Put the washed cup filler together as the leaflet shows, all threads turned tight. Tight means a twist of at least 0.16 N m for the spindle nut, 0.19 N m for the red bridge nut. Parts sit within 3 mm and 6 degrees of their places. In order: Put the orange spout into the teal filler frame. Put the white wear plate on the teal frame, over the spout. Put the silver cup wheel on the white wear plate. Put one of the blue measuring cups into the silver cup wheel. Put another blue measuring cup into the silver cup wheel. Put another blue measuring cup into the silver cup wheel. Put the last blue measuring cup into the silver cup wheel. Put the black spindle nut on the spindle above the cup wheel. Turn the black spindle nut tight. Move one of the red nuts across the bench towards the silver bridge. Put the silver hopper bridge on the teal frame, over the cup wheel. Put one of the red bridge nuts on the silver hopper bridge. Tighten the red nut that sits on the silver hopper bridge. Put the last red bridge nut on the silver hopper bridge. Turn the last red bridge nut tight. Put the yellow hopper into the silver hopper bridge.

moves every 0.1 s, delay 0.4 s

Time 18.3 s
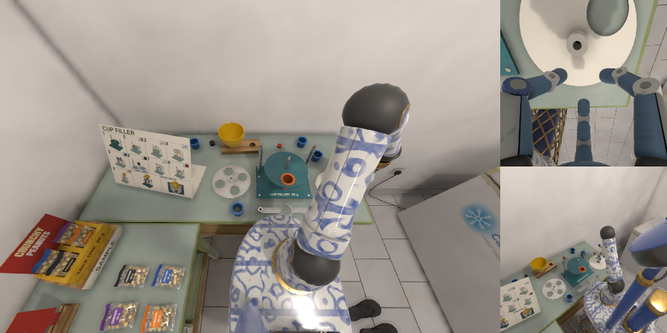C556 R611666339500600500585500447047t500468647i527516647m473516646e555550314

R500500500
hold
hold
R500500500
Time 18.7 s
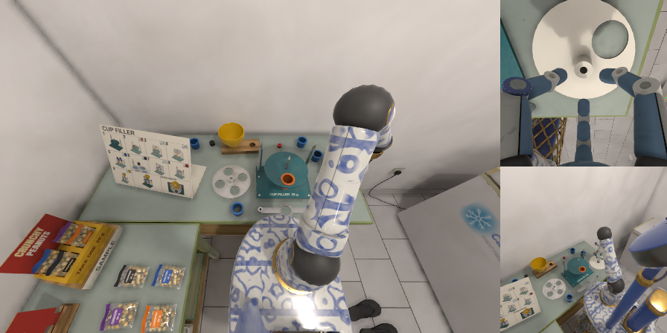C556 R610666346500600500585499447047t500468647i527516647m473516646e554551316

R501500500
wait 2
R500500500
hold
R500502500
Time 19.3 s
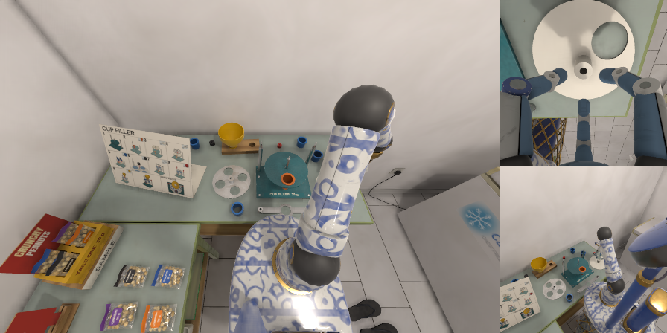C556 R610666346500600500585500447047t500468647i527516647m473516646e555552316

R500510500500499500500
R500519500
R501522500
R500522501
R500521500
R500518500
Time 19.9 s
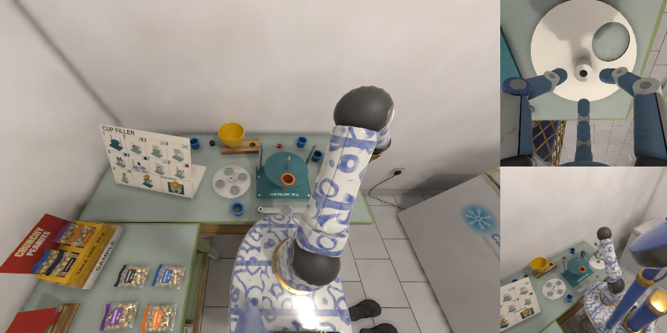C556 R610672346500600500585500448047t500468647i527516647m473516646e556554318

R500510500
hold
R500500500
R500500500t500503500i498499500m502499500
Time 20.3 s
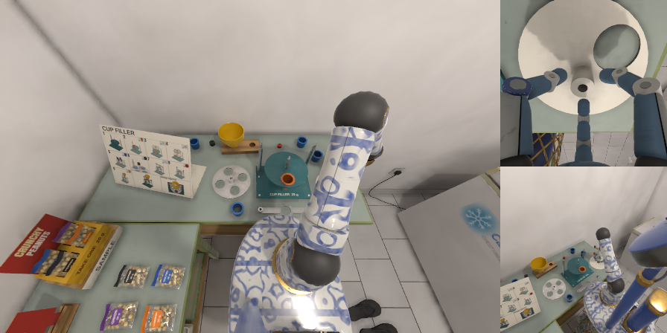C556 R610681346500600500585500448047t500468647i527516647m473516646e559558321

Rt500509500i493496500m507496500
Rt500512500i490494500m510494500
Rt500512500i490494500m510494500
Rt500511500i490494500m510494500
Rt500503498i496498498m504497498
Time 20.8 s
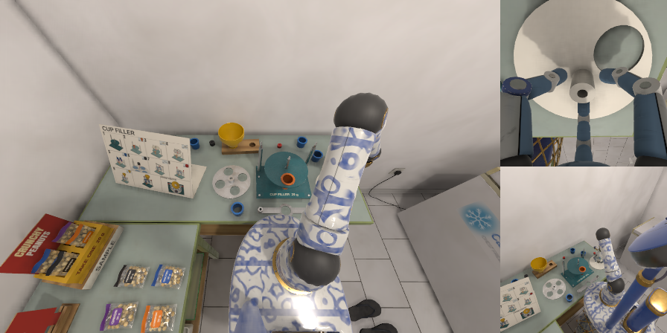C556 R610681346500600500585500448045t500469647i526515647m473516646e560559322

Rt500510494i488493492m513491492
Rt500517489i478487484m523486484
Rt500521488i475486483m526484482
Rt500515492i483490490m518489489
